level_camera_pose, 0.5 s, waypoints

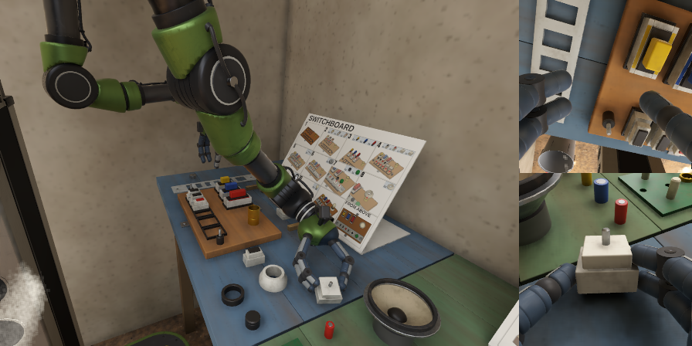R 142 381 407, 1 41 -91, -100 -8 -5, 39, tips 0 -29 145, 12 26 146, -12 29 147. L -152 290 843, 0 100 0, 61 0 -79, 51, tips 0 35 145, 12 -33 147, -12 -33 147. Base. Camera 1226, 1 36 93, 100 -3 0
R536595352501541409400492495039t500500500i500500500m500500500 L462572461500600500561500421051t500500500i500500500m500500500 B500500500

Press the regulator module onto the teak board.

R535594351499571429400493494057t500491500i500511501m500508500 Li500501500m500501500
